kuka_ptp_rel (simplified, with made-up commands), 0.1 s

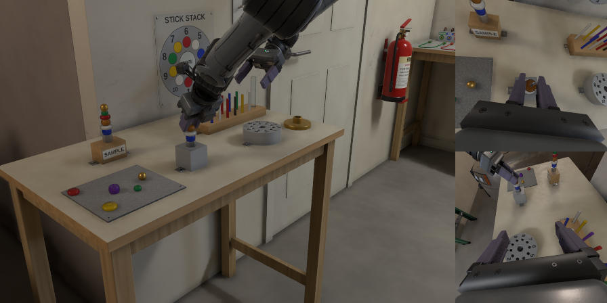R joints 48 47 -92 92 -16 12 -137, 442 -75 171, 17 81 -57, 98 -21 -1, 94. L joints 6 52 -49 100 -9 -24 -123, 457 234 116, 60 -31 -74, -38 -92 8, 25. Torso joints 671. Base. Camera -189 1100 469, 48 -79 -37, -85 -52 -1

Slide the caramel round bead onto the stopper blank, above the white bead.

L: GRIP(39.6)
